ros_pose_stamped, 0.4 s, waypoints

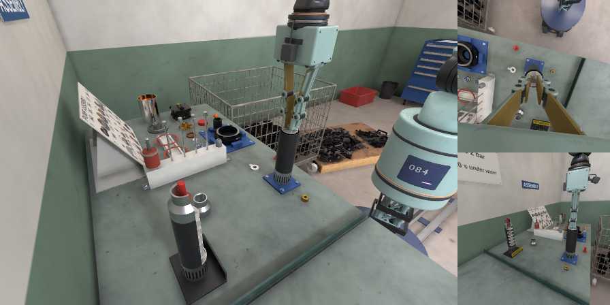R 553 -389 238, 0 0 -100, 25 97 0, 16. Base. Camera 1116 -163 508, -64 -53 -55, -63 78 -1
pose: {position: {x: 0.5525, y: -0.3894, z: 0.2378}, orientation: {x: 0.128, y: 0.992, z: 0.000, w: 0.000}}
gripper: {position: 0.0156}
base: {forward: 0.0000, left: 0.0000, turn_left: 0.000}

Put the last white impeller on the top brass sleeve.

pose: {position: {x: 0.5526, y: -0.3895, z: 0.2285}, orientation: {x: 0.128, y: 0.992, z: 0.000, w: 0.000}}
gripper: {position: 0.0306}
base: {forward: -0.0001, left: 0.0001, turn_left: 0.000}
